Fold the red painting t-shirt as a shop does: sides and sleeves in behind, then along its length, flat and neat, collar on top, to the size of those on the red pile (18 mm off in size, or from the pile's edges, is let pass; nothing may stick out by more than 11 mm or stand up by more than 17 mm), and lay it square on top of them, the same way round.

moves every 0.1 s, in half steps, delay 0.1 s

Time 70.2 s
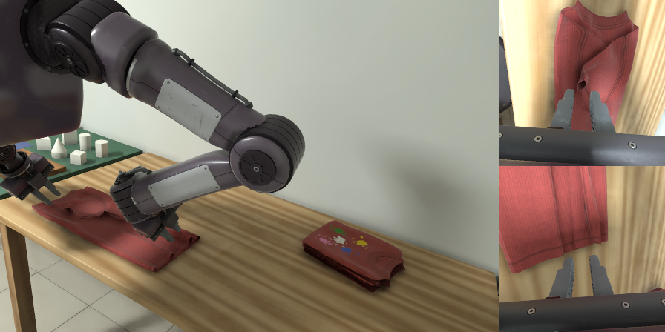C521 R467626445528582550540442571020e511540373 L380625472528582550540443571020e296560471

L508494487490506497500e479480497
L512492482485508496517e476472503
L513490480483510496500e478466517
L515490478481512497514
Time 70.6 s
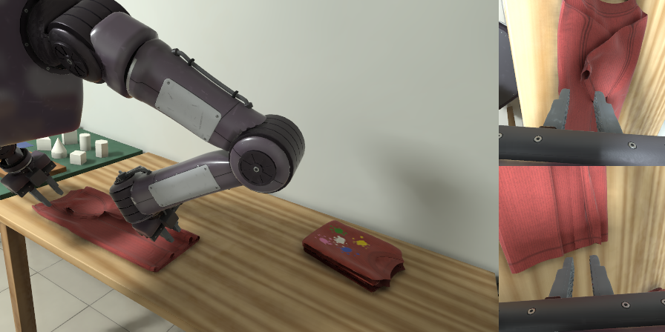C521 R467626445528582550540442571020e511540373 L383623469532586540543449574037e292556471

L515490478481512497500
L515488478481510497508
R500498498 L515488478481510495500
L515488478483512494507
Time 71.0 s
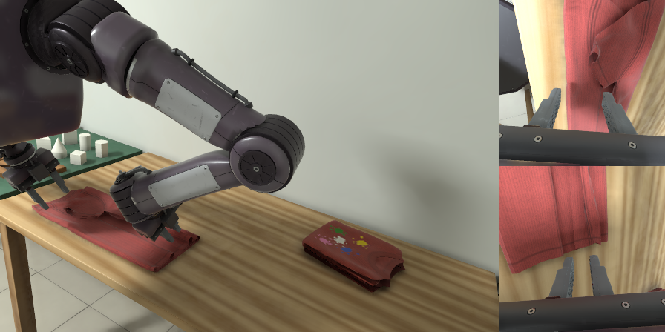C521 R467626445528582550540442571020e511540373 L386621465537589525548458577053e289547477

L514488474481512497500
L513488476481510497507
L508492483488508498500
L504496487492506499500e498498498
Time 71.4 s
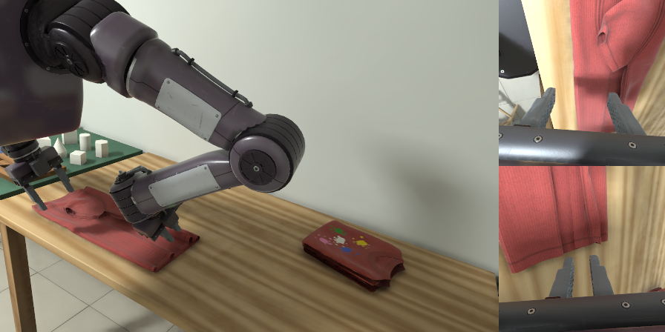C521 R467626445528582550540442571020e511540373 L389618460541591511553467578067e287538482

L505496489494504499500e494504489
L512494484493504497500e490518469
L512494486493504495500e484526442
L499498494494502499503e477524426
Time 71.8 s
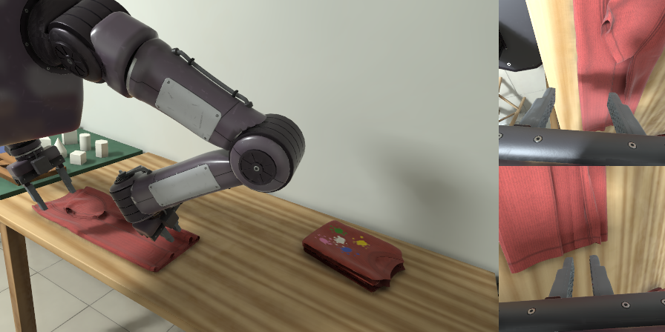C521 R467626445528582550540442571020e511540373 L392617458543590504556470577067e286540479

L493498497496502501500e485518434
L497496496496504501500e493518452
Le501514476
L502500498498500500500
